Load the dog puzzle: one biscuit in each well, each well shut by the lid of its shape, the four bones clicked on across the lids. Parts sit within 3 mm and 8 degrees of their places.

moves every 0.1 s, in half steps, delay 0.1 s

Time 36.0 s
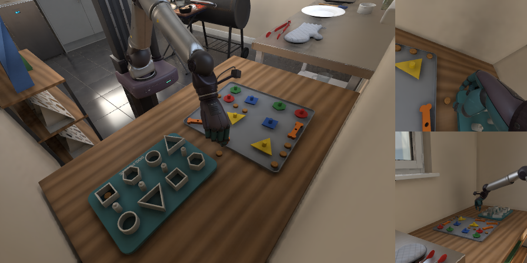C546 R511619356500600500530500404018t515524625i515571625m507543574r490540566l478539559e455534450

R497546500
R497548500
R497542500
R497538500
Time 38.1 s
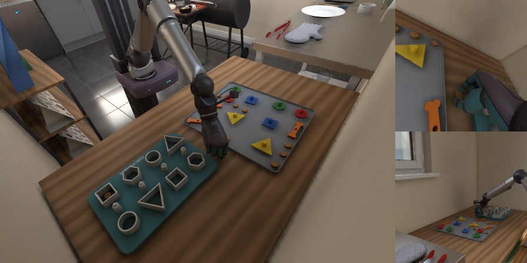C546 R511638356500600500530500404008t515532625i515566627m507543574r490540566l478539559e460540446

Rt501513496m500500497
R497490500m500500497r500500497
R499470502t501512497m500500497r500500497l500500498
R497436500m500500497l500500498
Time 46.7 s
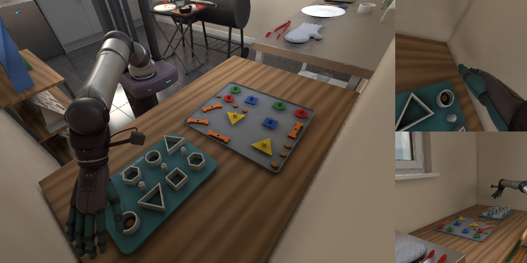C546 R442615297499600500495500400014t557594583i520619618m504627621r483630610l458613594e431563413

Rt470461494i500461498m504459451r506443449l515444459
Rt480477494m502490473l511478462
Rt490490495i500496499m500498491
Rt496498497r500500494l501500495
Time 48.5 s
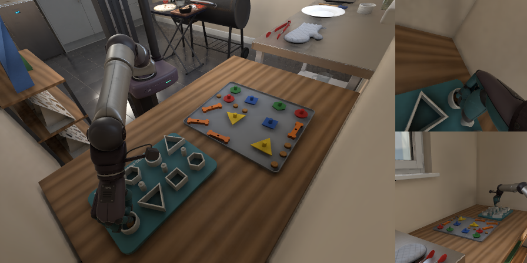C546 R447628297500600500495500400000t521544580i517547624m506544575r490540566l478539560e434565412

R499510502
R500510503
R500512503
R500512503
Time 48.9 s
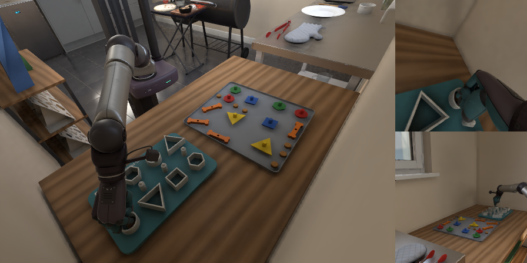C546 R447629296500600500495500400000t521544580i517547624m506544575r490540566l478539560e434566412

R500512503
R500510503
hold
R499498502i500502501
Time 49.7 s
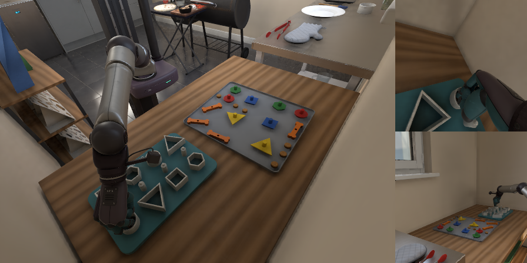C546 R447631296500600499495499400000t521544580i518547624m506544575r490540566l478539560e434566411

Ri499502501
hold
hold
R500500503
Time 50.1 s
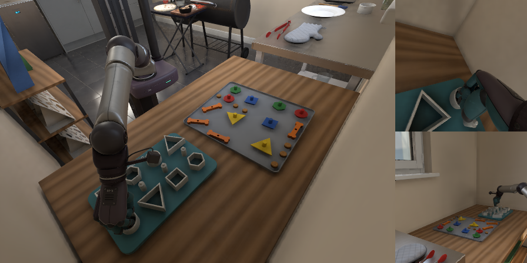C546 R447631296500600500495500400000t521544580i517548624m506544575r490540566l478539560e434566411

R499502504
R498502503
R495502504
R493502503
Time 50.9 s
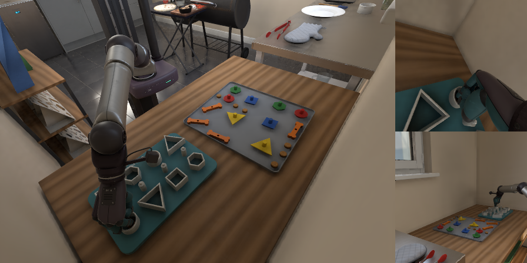C546 R446631297500600499495499400000t521544580i517548624m506544575r490540566l478539560e434566412

R498484503
R499464502i499504501
R494444501i500499500
R488432504
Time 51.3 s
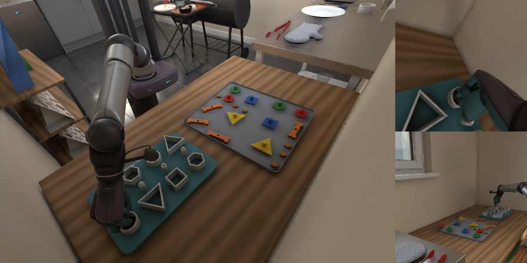C546 R446628297500600500495500400000t521544580i517550625m506544575r490540566l478539560e434565412

R482434504i500498500
R482442504i500499500
R486458502
R493474503
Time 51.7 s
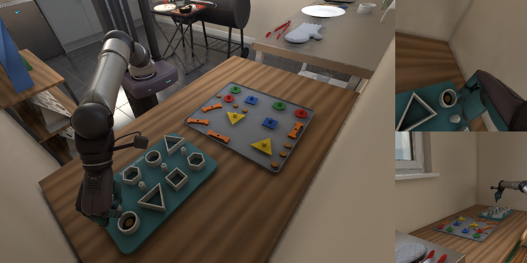C546 R443617297500600500495499400000t521544580i517548625m506544575r490540566l478539560e432563413

R498486503
hold
hold
hold
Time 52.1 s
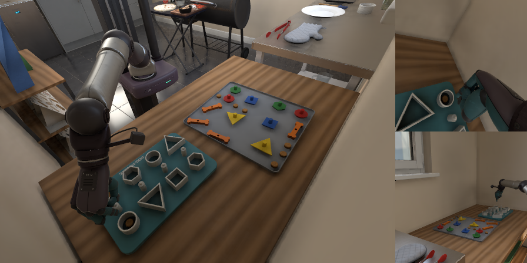C546 R443615297500600500495500400000t521544580i517548625m506544575r490540566l478539560e431562413

hold
Rt499501508i499508502
Rt498492529i498527504
Rt496468543i498545502
Rt495449534i499548497
Rt496454516i500533495l501500499
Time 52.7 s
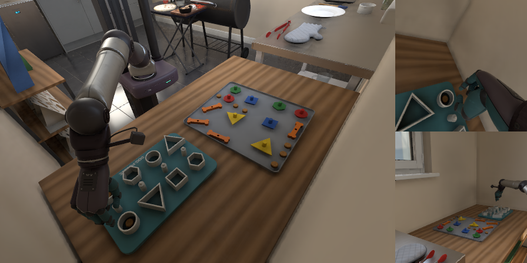C546 R443615297500600500495500400020t518528617i515582629m506544575r490540566l478539560e431562413

Rt498471500
Rt499488498
hold
R502498504t500508501i500494502
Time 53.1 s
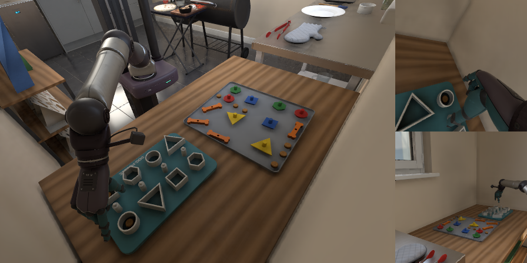C546 R443615297500600500495500400070t515490624i515605624m506544575r490540566l479539559e431562413

R519498511500498500500t500515501i500489502
R541498519500494500500t500515501i500488501
R571498531500488500500t500511500i500489500
R593500541500484500500t500512500i500490500
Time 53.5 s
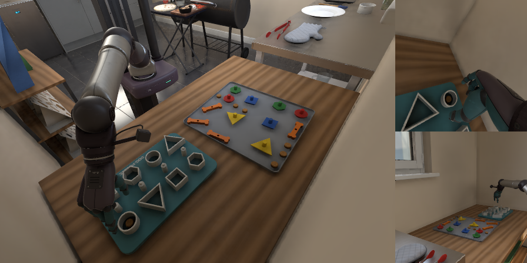C546 R447615299500600500498500400050t515503625i515593626m506544575r490540566l479539559e432561414

R609500547500482500500t500513500i500489500
R613500551500482500500t500512500i500489500
R615500549500482500500t500510500i500490500
R613498548500482500500t500508500i500488500
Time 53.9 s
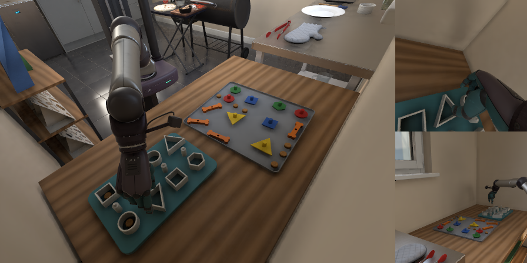C546 R466615307500600500508500400030t515517625i515580626m506544575r490540566l479539559e439555420

R613500548500482500500t500501499i500496499m500500499r500500499
R613498548501482498500t500501500i500495500r499500500
R613500548501480498500t500501499i500496499r499500500
R613500548500480500500t501507499i501492499m500500498r500500498l500501499
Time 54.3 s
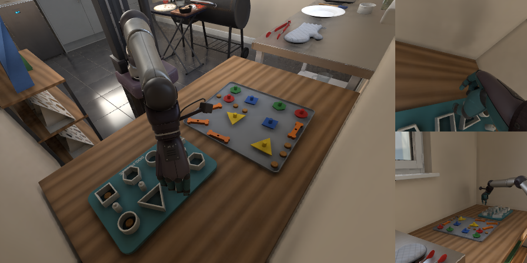C546 R484615314500600500518500402022t515521624i515573625m506544574r490540566l479539559e446552424

R613500548500482500500t500501500i500498500m500500501r501500500l500501500
R613500548500482500500t500504500i500496500m500500499r500500499
R611500547500482500500t499499500i499500500m500500501r500500501
R610500549500482500500t499499500i499501500m500500501
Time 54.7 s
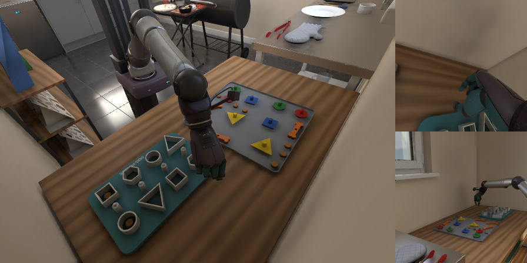C546 R507615324500600500531500405015t515525624i516567625m506544573r490540565l478540559e454553427

R613500548500482500500t500498500
R613500548501482498500
R613500548501480498500i500501500
R611502547500480500500
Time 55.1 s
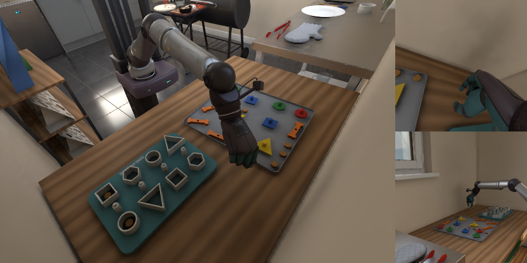C546 R528616333500600500542500409017t515524624i515569625m506543574r490540566l478540559e462557429

R609510547500482500500
R605522545498482499500
R585540539498482499500
R562552527500482500500
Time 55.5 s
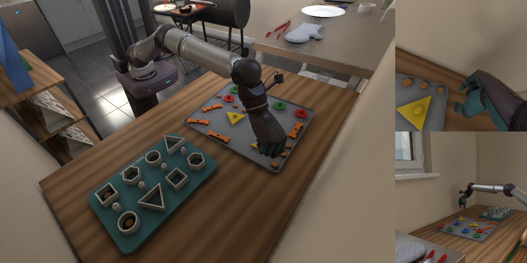C546 R548618341500600500552500415018t515524624i515570625m506544574r490540566l478540559e471565430

R533552516501484498500
R513540506501488498500
R500524503
R499512502
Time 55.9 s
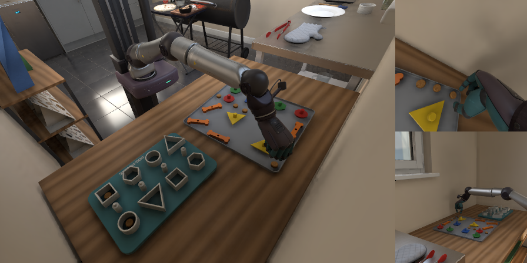C546 R554627344500600500560500420018t515524624i515570625m506544574r490540566l478540559e475572429

hold
R497500500
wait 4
R494498501
hold
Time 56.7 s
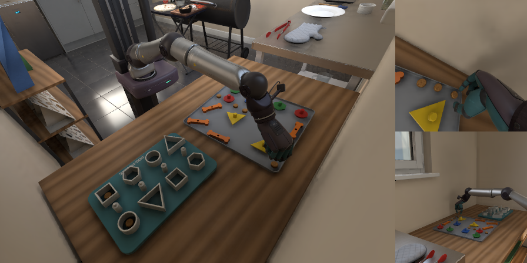C546 R554628344500600500560500420018t515524624i515570625m506544574r490540566l478540559e474572429

hold
hold
R497500500
R497504500
R497508500
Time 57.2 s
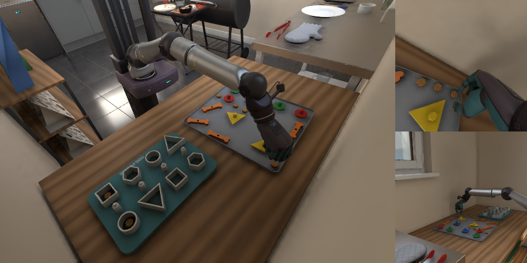C546 R554628343500600500560500420018t515524624i515570625m506544574r490540566l478540559e474572429

R497510500
R497512500
R496512499
R496512499
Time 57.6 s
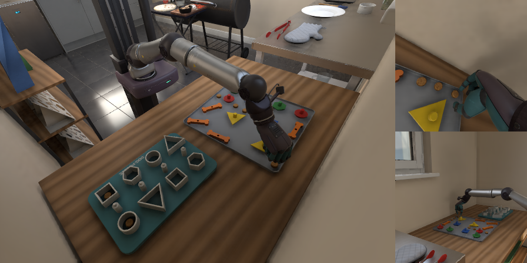C546 R554630343500600500560500420018t515524624i515570625m506544574r490540566l478540559e474572428

R497512500
R497512500
R499512502
R497510500
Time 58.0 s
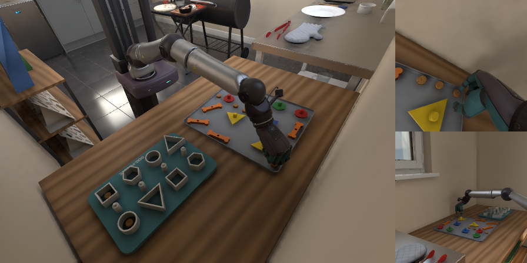C546 R554633343500600500560500420018t515524624i515570625m506544574r490540566l478540559e474573428

R497510500
R496510502
R496510502
R498510503
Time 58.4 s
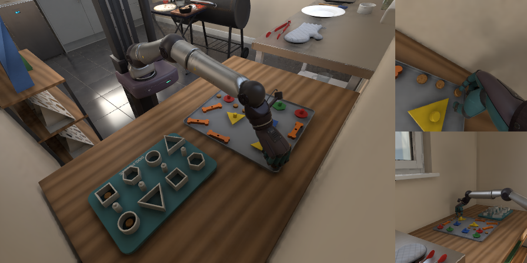C546 R554635343500600500560500420018t515524624i515570625m506544574r490540566l478540559e475573428

R497498500500500500500
hold
hold
hold
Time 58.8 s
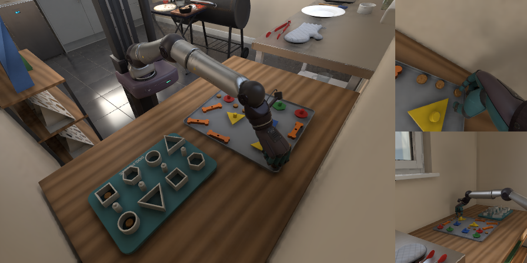C546 R554635343500600500560500420018t515524624i515569625m506544574r490540566l478540559e474573428

Ri500501501
Ri499501501
hold
R498500503
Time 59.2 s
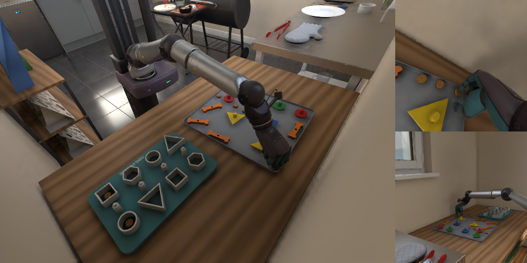C546 R554635343500600500560500420018t515524624i515571626m506544574r490540566l478540559e474573428

R498502503i500499500
R495502507
R490502510
R486502517
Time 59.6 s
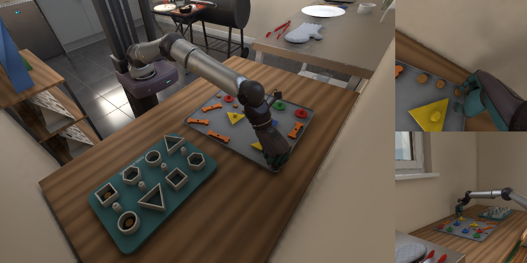C546 R553635344500600500560500420018t515524624i515571626m506543574r490540566l478540559e474573428

R483502520i500498499
R482502522
R486502517
R490496510
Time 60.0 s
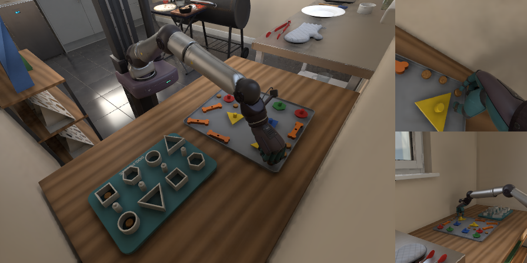C546 R551635347500600500560500420018t515524624i515570625m506543574r490540566l478540559e473566430

R496488502
R505482493
R510478485
R510482485i500501500
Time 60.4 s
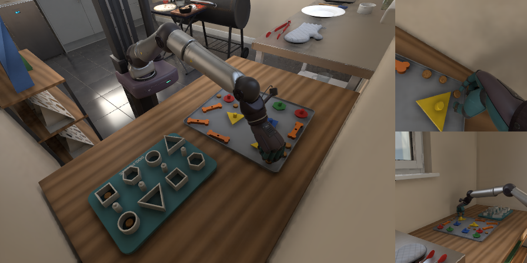C546 R551633346500600500560500420018t515524624i515569625m506543574r490540566l478540559e472565431

R505488489
hold
hold
hold
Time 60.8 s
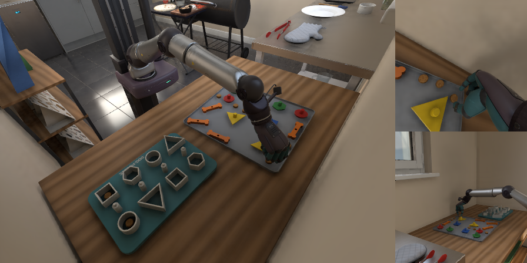C546 R552631345500600500560500420018t515524624i515570625m506544574r490540566l478540559e473569430

R498514499
R500528497
R500534497
R498526499
R497516500
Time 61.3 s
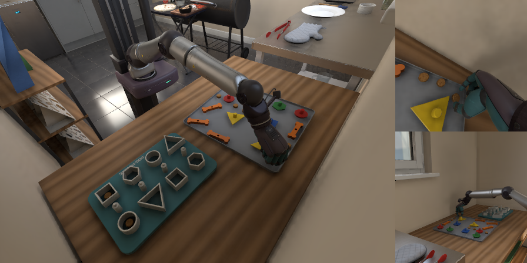C546 R553635344500600500560500420018t515524624i515570625m506544574r490540566l478540559e474571429

hold
hold
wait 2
R495500504t500504500i500497500
R494500505
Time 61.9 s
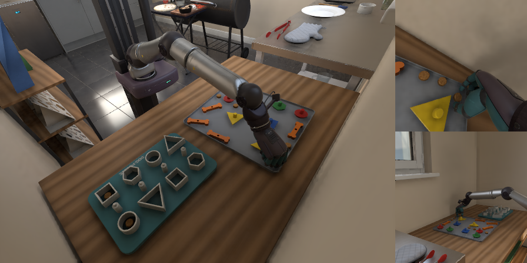C546 R553637344500600500560500420018t515524624i515570625m506544574r490540566l478540559e474571429

R494500505i500496500
Rt500503500i500496500
Rt500503500i500496500
R498496503i500496500
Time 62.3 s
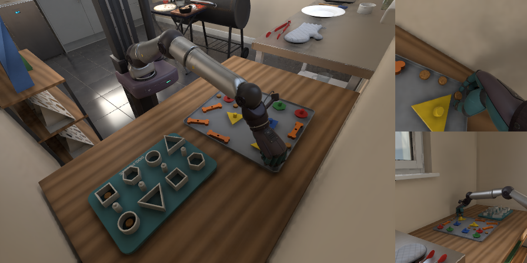C546 R552637344500600500560500420013t515528624i515568625m506543574r490540566l478540559e474570429

R496480502t500503500i500495500
R493456500
R474426491t500502500i500497499
R452410485500502500500t500506498i501494498m500500497r500500498l500500498
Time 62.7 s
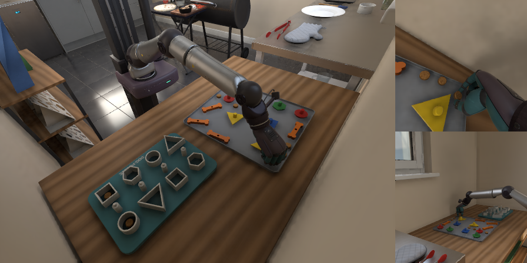C546 R552635345500600500560500420010t515530624i515565626m506543574r490540566l478540559e473569429

R420418475500504500500t501509497i502491497r500500497l501500497
R400434468500504500500m500500497
R381458460500506500500t501510498i501490498m500500497r500500497l501501498
R375476458500506500500m500500497r500500497l501500498
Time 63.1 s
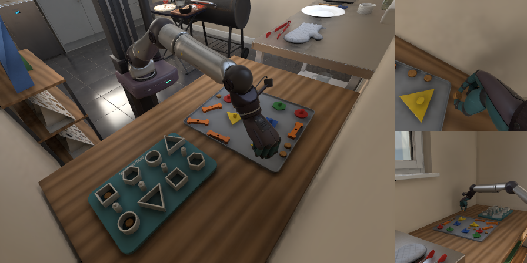C546 R540621340500600500559500419008t515530624i516563625m506544572r490540563l479540557e466559430

R372488459500506500500i501490497m500500497l500500498
R372494459500506500500t501511497m500500497r500500497l500500498
R372498459502506501500m500500497l500500498
R372500459502506501500m500500497r500501497l500501498
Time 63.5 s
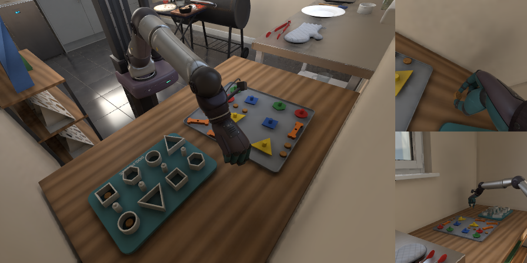C546 R518618333500600499556500417008t515530624i515563625m506544568r490540560l479540554e453551428

R372498459500506500500
R372498459500506500500m500500497l500501498
R374498460500506500500m500501498r500501499
R372498459500506500500
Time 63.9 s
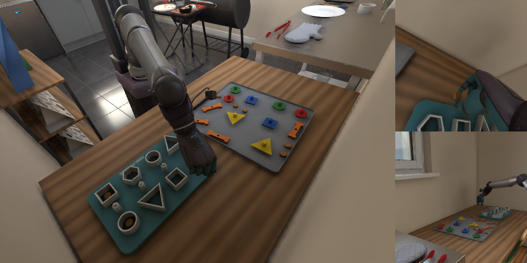C546 R495618325500600500552500415008t515531624i515563625m506544565r490541557l478541552e442548425

R372498459500506500500
R374498460500506500500m500501499r499501499
R388502465500506500500
R408506471500506500500
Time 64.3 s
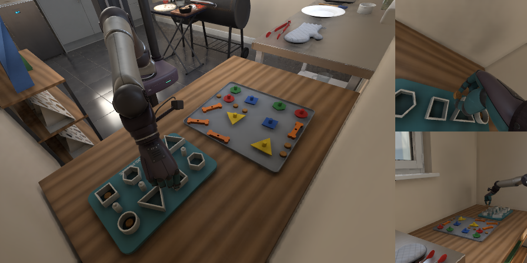C546 R473618317500600500549500413008t515531624i515563625m506545563r490542557l478541551e431549422

R438514480500506500500
R464518489
R485518497
R494516501
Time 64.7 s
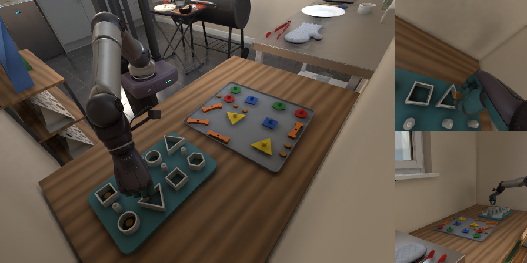C546 R460620312500600500546500411009t515531624i515563625m506546562r490542556l478541551e425551420

R498512503
R499508502
hold
hold
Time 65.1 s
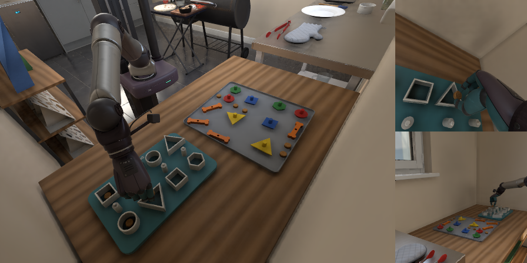C546 R459623312500600500546500411009t515531624i515563625m506546562r490542556l478541551e425552419

R500498503
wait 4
R502498504
hold
hold
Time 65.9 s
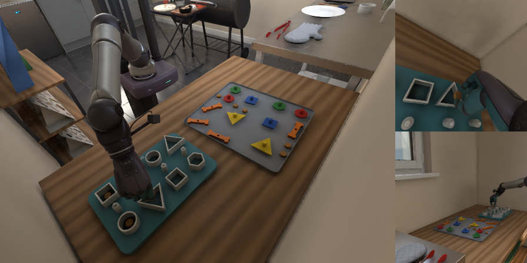C546 R459623312500600500546500411009t515531624i515563625m506546562r490542556l478541551e425552419

hold
R499508502
R502518501
R502522501
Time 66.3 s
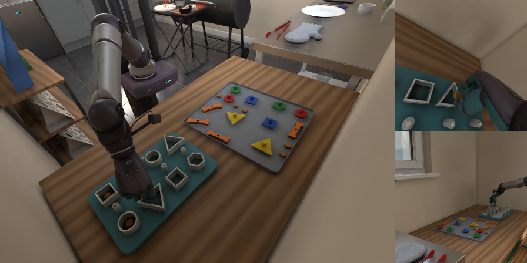C546 R459624312500600500546500411009t515531624i515563625m506546562r490542556l478541551e425552419

R502516501
R499508502
hold
hold
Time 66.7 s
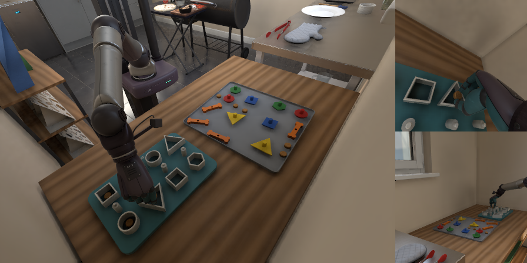C546 R460627312500600500546500411009t515531624i515563625m506546562r490542556l478541551e425553418

hold
Rt500508498i501492498
Rt500503499i500497499
R500496503t500499500i500501500
Rt500497500i500503500
Rt500495500i500505500
hold
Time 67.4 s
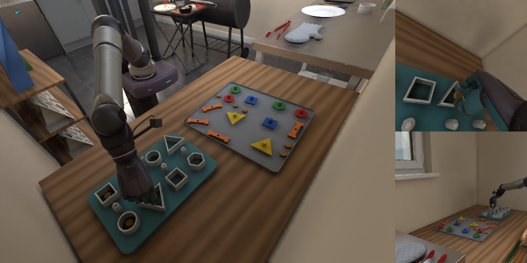C546 R460626312500600500546500411012t515529624i515566625m506546562r490542556l478541551e425553419

Rm500499503r500499502l500499502
Rt500498500m500499506r500499504l500499503
Rl501497504
Rm500500506r500499506l501499505
